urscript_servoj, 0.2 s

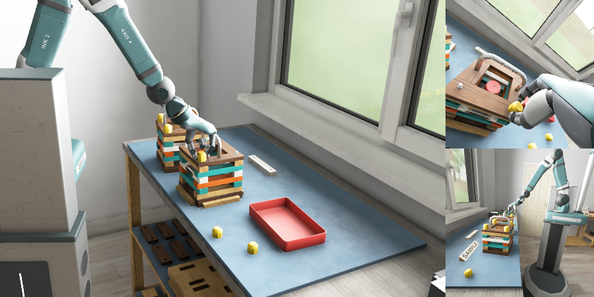R joints 78 13 137 -8 5, 172 -426 175, 6 -1 -100, 14 -99 2, 10, tips 16 28 124, 17 64 125, 6 43 69. Torso joints 663. Base. Camera -1079 -396 714, 92 -7 -38, -6 -100 3
servoj([1.3564, 0.2250, 2.3952, -0.1438, 0.0938])
rq_move(228)
set_thumb([0.016, 0.028, 0.124])
set_index([0.017, 0.064, 0.125])
set_middle([0.006, 0.043, 0.069])
set_torso([0.663])
set_base([0.000, 0.000, 0.0000])

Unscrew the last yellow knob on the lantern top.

servoj([1.3122, 0.2186, 2.4037, -0.1805, -0.3920])
rq_move(255)
set_thumb([0.016, 0.035, 0.122])
set_index([0.019, 0.058, 0.123])
set_middle([0.006, 0.043, 0.070])
set_base([0.000, 0.000, 0.0003])
